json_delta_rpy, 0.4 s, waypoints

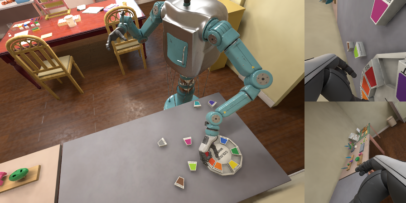R 465 -175 406, 32 94 -14, 92 -34 -20, 96, tips 15 -12 123, 21 106 124, 4 106 125. L 426 605 49, 4 69 -72, -100 6 0, 39, tips 15 -10 124, 15 -84 126, 7 -44 74. Base. Camera 733 652 867, -29 -54 -79, -80 59 -11

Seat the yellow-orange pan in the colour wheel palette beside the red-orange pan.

{"right": {"position": {"x": -0.4, "y": 0.0, "z": 0.2}}, "left": {"position": {"x": -33.6, "y": -19.3, "z": 25.9}, "rotation": {"roll": -0.9, "pitch": 0.2, "yaw": -12.1}, "grip": 0.41, "thumb": {"thumb_x": 0.1, "thumb_y": 0.1, "thumb_z": 0.0}, "index": {"index_x": 0.0, "index_y": -0.3, "index_z": 0.0}, "middle": {"middle_x": 0.0, "middle_y": -0.1, "middle_z": 0.2}}, "base": {"forward": 0.1, "left": 0.0, "turn_left": 0.0}}
